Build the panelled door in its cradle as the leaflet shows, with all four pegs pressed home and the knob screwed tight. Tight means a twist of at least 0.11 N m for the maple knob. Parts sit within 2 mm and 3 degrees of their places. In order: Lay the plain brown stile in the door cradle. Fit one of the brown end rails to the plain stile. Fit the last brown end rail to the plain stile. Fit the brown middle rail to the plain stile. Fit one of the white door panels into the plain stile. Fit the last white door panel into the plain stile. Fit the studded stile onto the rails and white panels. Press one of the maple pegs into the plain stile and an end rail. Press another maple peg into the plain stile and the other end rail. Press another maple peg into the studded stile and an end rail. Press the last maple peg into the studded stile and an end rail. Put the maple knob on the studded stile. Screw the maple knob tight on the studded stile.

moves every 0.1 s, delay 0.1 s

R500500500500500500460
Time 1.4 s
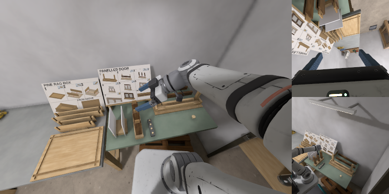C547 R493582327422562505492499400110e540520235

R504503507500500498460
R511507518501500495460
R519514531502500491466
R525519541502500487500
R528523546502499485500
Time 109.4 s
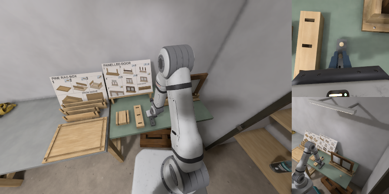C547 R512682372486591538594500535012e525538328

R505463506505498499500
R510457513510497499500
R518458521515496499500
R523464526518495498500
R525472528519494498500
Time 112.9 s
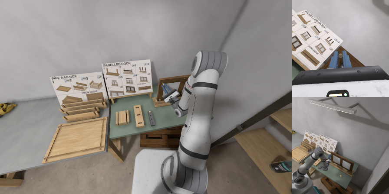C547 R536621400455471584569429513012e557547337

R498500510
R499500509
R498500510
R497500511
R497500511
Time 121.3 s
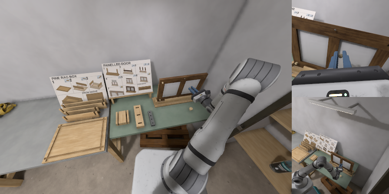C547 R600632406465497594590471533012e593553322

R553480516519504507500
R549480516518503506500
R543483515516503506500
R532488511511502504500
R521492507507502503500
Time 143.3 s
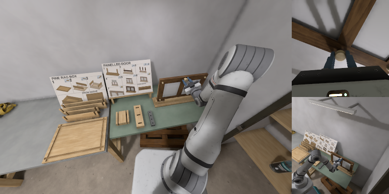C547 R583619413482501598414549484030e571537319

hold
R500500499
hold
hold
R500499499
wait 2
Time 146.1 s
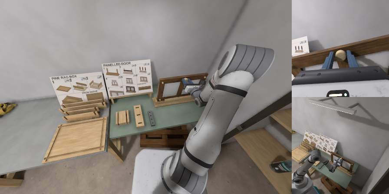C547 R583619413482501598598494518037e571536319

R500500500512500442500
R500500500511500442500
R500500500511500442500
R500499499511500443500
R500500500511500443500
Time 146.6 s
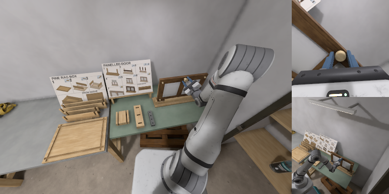C547 R583619413482501598545411509037e571536319

R500500500511500442500
R500500500512500442500
R500499500512499442500
R500500500511500443500
R500500500511500443500
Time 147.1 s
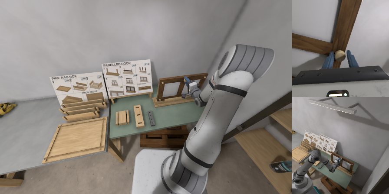C547 R583619413482501598447415491037e571536319

R500500499511500442500
R500499500512499442500
R500499500512500442500
R500500500509500456462
R500500500504500479500
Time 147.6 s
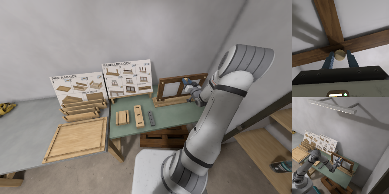C547 R583619413482501598402497482037e571536319

R500500499501500497500
R500500500499500503500
R499500500497500515500
R499500500493500535500
R500500500490500551500
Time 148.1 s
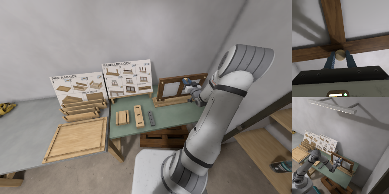C547 R583619413482501598404478483030e571536319

R500500500489500557500
R500500500489500557500
R500500499489500557500
R500500499488500557500
R500500500488500557500
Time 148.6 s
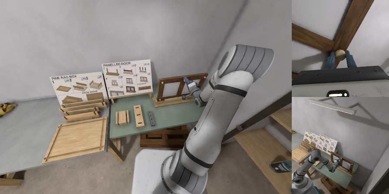C547 R583619413482501598468405495030e571537319

R499500500489500557500
R499499500489500557500
R500499500489500557500
R500499500489500557500
R500499500489500557500
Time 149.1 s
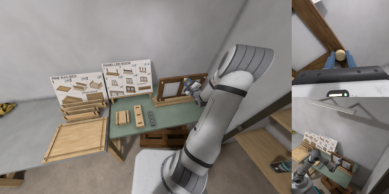C547 R583620413482501598563423512030e571537319

R500499499489500557500
R500499499489500557500
R500499499489500557500
R500499500489500557500
R500499500489500557500
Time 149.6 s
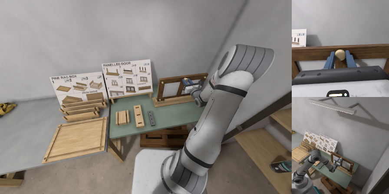C547 R583620413482501598597515518030e571536319

R500499500489500558500
R500499500489500558500
R500499499489500557500
R500499499489500557500
R500499499489501557500
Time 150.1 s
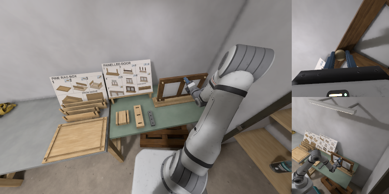C547 R583620413482501598538592506030e571536319

R500499500489501557500
R500499500489500557500
R500499500489500557500
R500500499489500557500
R499500499489501557500
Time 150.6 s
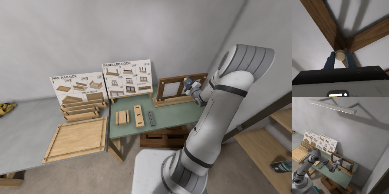C547 R583619413482501598442581488030e571536319

R500500500491500545500
R500500500495500524500
hold
hold
hold
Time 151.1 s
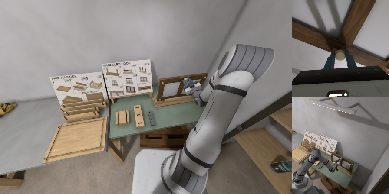C547 R583619413482501598415549484030e571536319

R499500500500500500514
R499500500500500500508
hold
hold
R501500499502500488500
R500500499507500466500
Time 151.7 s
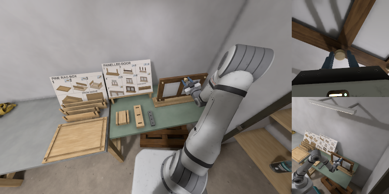C547 R583619413482501598417554485038e571536319

R500499500510500449500
R500500500511500443500
R500499500511499442500
R500500500511499442500
R500499500511500443500
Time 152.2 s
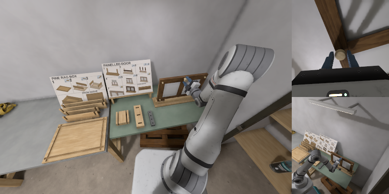C547 R583619413482501598498600499038e571536319

R500500500512500443500
R500500500512500442500
R501500500511500442500
R500500500511500442500
R499500499511500443500
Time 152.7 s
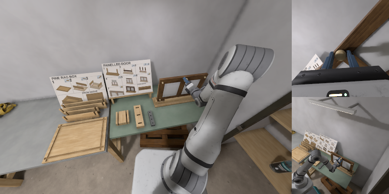C547 R583619413482501598584553515038e571536319

R500500500511500443500
R500500500511500442500
R500499500512500442500
R500500500511500442500
R500500500511500443500
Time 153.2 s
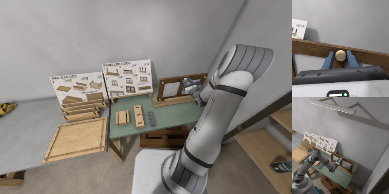C547 R583620413482501598587454516038e571536319

R500499500511500442500
R500500499512500442500
R500500500512500442500
R500500500511500443500
R500499500511500443500
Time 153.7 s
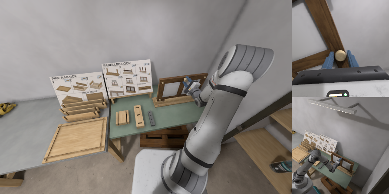C547 R583619413482501598506400502038e571537319

R500500499511500442500
R500500500511500442500
R500500500511500442500
R500499500512499443500
R500500500512499443500
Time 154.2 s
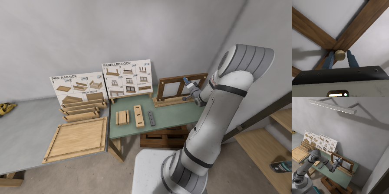C547 R583619413482501598418444486038e571536319

R500500500511500442500
R500500500509500455462
hold
R501500500501500497500
R500500500499500504500
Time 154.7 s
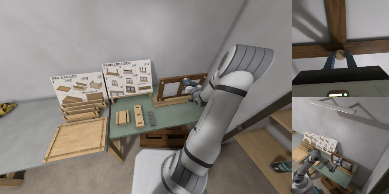C547 R583619413482501598402501482030e571537319

R499500500497500516500
R500500500493500535500
R500500500490500551500
R499500499488500556500
R499500500488500557500
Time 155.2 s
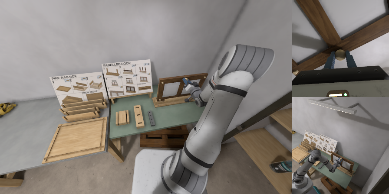C547 R583619413482501598420441486030e571537319

R499500500489500557500
R500500500489500557500
R500500499488500557500
R500500500488500557500
R500499500489500557500
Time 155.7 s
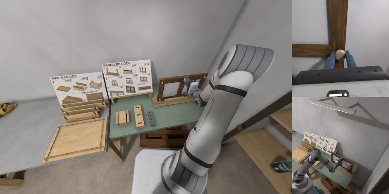C547 R583620413482501598508400502030e571537319

R500499500489500557500
R500499499489500557500
R500499499489500557500
R500499500489500557500
R500499500489500557500
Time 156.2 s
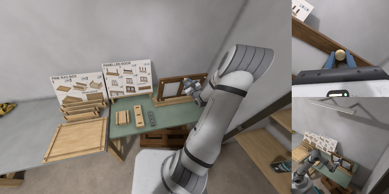C547 R583620413482501598588455516030e571537319

R499499500489500557500
R499499499489500557500
R500499500489500557500
R500499500489500557500
R500499500489500557500
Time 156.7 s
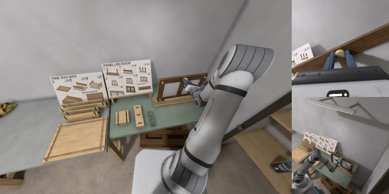C547 R583620413482501598583553515030e571536319

R500499499489500557500
R500499499489500558500
R500499499489501558500
R500499500489501557500
R500499500489500557500
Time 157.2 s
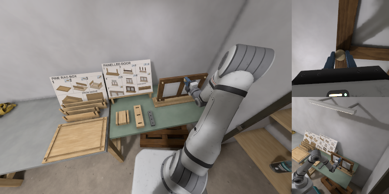C547 R583620413483501598498600498030e570536319

R500499500490500557500
R500499499490500557500
R500499499489500557500
R500500499491500545500
R500500500495500524500
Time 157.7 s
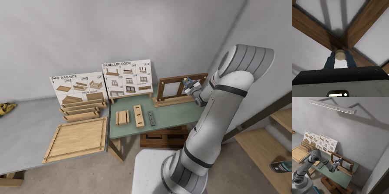C547 R583619413482501598418555484030e571536319

hold
hold
hold
R500500499500500500515
R500500499500500500508
hold
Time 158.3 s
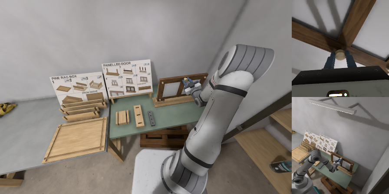C547 R583619413482501598415549484035e571536319

hold
R500499500502500488500
R500499500507500468500
R499500500510500452500
R500500500511500446500
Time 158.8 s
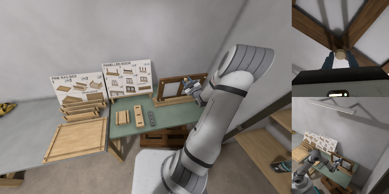C547 R583619413482500598439579489038e571537319

R500500500510500445500
R500499500511500445500
R500500500511500445500
R500500500511500445500
R500500500510500445500
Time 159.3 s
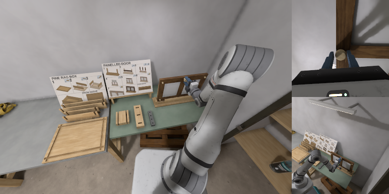C547 R583619413482500598531595505038e571537319

R500500500510500445500
R500500500511500446500
R500500500511500446500
R500500500511500445500
R500499499510500445500
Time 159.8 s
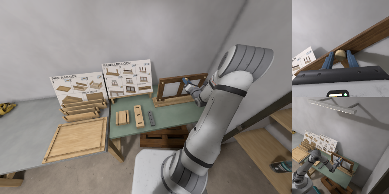C547 R583619413482500598595526517038e571537319

R500499499510500445500
R500500500511500445500
R500500500511500445500
R500500500511500445500
R500499500510500445500
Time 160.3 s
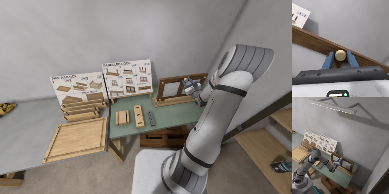C547 R583619413482501598574434514038e571536319

R500500500510500446500
R500500500511500446500
R500500500511499445500
R500500500511500445500
R500499500511500445500
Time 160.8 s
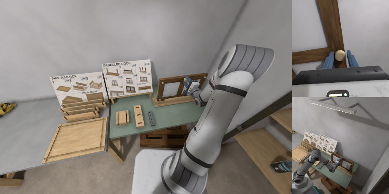C547 R583619413482501598487401498038e571536319

R500500500511500445500
R500500500511500445500
R500500499508500458483
hold
R500499500501500497500
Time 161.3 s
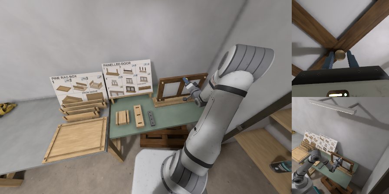C547 R583619413482501598422439487038e571536319

R500500500500500504500
R500500500497500516500
R499499500493500535500
R500499500490500550500
R500500500489500556500
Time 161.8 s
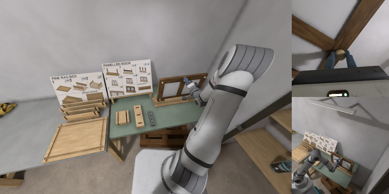C547 R583619413482501598455411493030e571536319

R500500499489500557500
R499500499489500558500
R499499500489500558500
R500499500489500557500
R500499500489499557500
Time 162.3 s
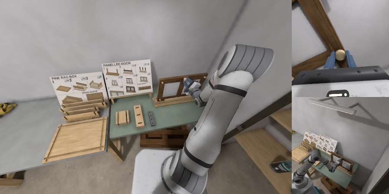C547 R583620413483501598552415510030e570536319

R500499500489499557500
R500499500489500557500
R500499499489500557500
R500499499489500557500
R500499500489500557500
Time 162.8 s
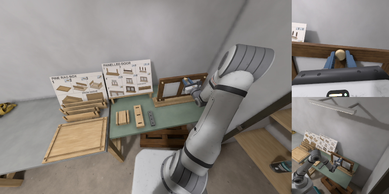C547 R583620413482501598598501518030e571536319

R500499500489500557500
R499499500489500557500
R500499500489500557500
R500499500489501557500
R500499499490501557500
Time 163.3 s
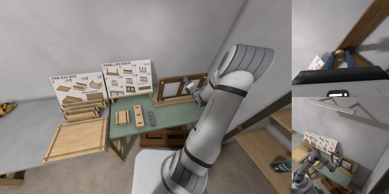C547 R583620413482502598550586508030e571536319

R500499499490501558500
R500499500489500558500
R500500500489500558500
R500500500489500557500
R500500499489500558500
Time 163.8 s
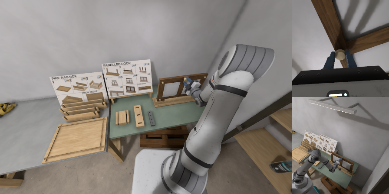C547 R583619413482501598454589491031e571536319

R500500500490500550500
R500500500493501537500
R499500501496501521500
R500500500498500510500
hold
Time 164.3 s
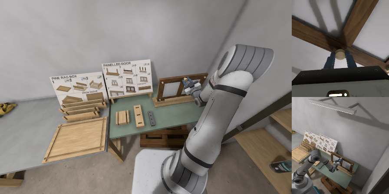C547 R583619413482501598415551485030e571536319

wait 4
R499500501
hold
hold
hold
R500500500500500501514
hold
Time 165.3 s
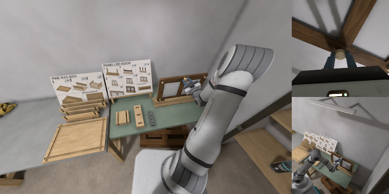C547 R583619413482501598415550484030e571537319

hold
hold
R500500499500500499500
R501500493500500496500
R503500485501500493500
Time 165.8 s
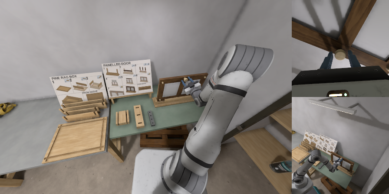C547 R583619413482501598415551484044e571536319

R505499476503500489500
R506499471503500485500
R505499472503500485500
R504499476503500488500
R503500483502500492500
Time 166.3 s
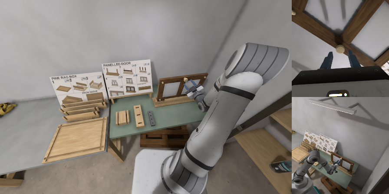C547 R585619400483501598428568487044e573534313

R502500489501500495500
R501500494500499497500
R501500497500499498500
R501500499500500499500
hold
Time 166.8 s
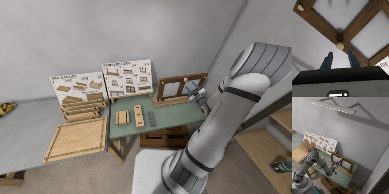C547 R586619396482501598434574487044e574533311

hold
hold
hold
hold
hold
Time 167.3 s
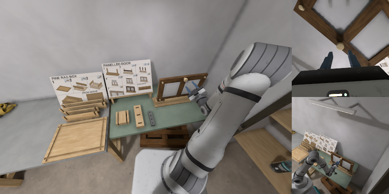C547 R586619396482501598434574487044e574533311

hold
hold
hold
hold
hold
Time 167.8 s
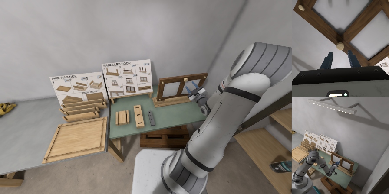C547 R586619396482501598434574487044e574533311

done
